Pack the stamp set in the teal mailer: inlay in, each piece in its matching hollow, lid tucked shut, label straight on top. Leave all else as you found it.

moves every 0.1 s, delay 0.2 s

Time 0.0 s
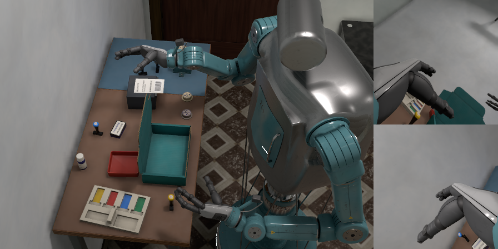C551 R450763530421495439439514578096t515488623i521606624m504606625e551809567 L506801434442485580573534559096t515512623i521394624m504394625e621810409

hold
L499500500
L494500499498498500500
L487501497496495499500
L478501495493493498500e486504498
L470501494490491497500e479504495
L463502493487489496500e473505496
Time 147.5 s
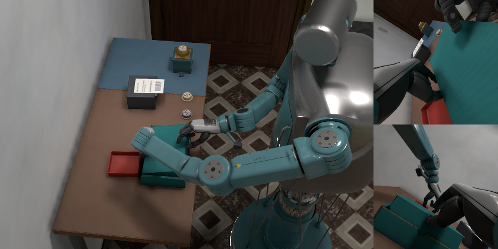C551 R497816487436575481423436506014t515526624i515567626m506544574e589814552 L462832490480598502497501400012t512472624i515433625m507457572e522768423

R491485502500500497500e485496500 L501502500499500497500
R489485502500500497500e483496499 L501502500500500497500
R489486502500500498500e485497497 L501502501500500497500
R489487502500501498500e486497496 L501502500500500497500
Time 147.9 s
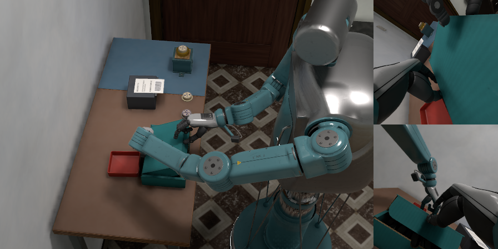C551 R495809487440578481420440507013t515527624i515567626m506544574e583813552 L462832490484599501497501400012t512472624i515432625m507457572e522768425

R488487502500501497500 L501502500499500497500
R487488502500500497500t499505499
R487489502500500498500t499503499 L501501501500501498500
R488492502500500498500
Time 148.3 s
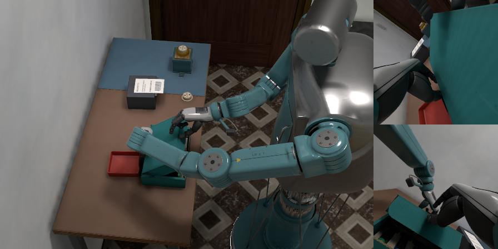C551 R491803488443580480418444507011t515529624i515567626m506544574e577811549 L462832490488599500498500400012t512472624i515433625m507457572e522767428

R490495501t499501500 L501502500500500499500
Rt499500500
hold
Rt499499500
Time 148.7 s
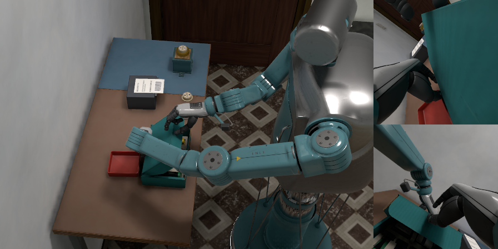C551 R488800488445581480417445507011t515529624i515567626m506544574e573809548 L462832490489599501497500400012t512472624i515433625m507457572e522767429

hold
R498503501t499498501
R500504501t499498501
R503506501t499497501
R506504500
R508499500
R511494499501498500500t499498500
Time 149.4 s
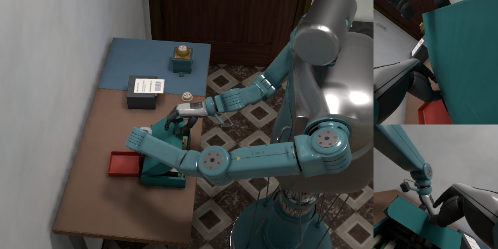C551 R489801488445581480417445507013t515527624i515567626m506544574e574810548 L462832490489599501497500400012t512472624i515433625m507457572e522767429

R516491497502496500500
R526495495504494500500e506501509 L501501500
R534502493506491501500t500501500
R534509492507489503500
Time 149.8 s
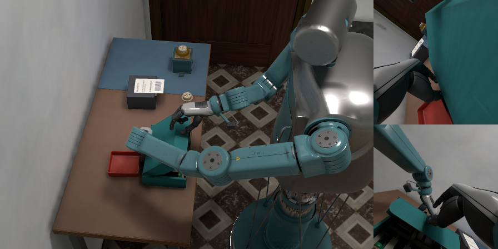C551 R495798487446582480417445503015t515525624i515567626m506544574e576811550 L463832490489599501497500400013t513472624i515433625m507457572e522767429

R529516492507488504500
R519523493508487504500
R509527494508487505500
R503525496506489505500
